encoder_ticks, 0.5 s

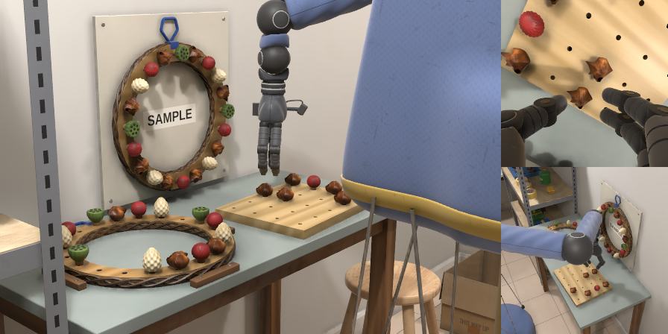R joints 100 50 -116 111 -70 0 26, 698 -313 109, 0 2 -100, -55 83 2, 45, tips 0 -35 177, 15 32 178, -15 32 178. Torso joints 731. Base. Camera -429 1027 546, 65 -72 -25, -74 -67 0
3188,2616,732,3306,1252,2053,2340,45,0,-35,177,15,32,178,-15,32,178,731,0,0,2048

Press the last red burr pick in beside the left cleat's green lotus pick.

3204,2739,711,3304,1236,2054,2311,45,0,-35,177,15,32,178,-15,33,179,733,0,0,2048
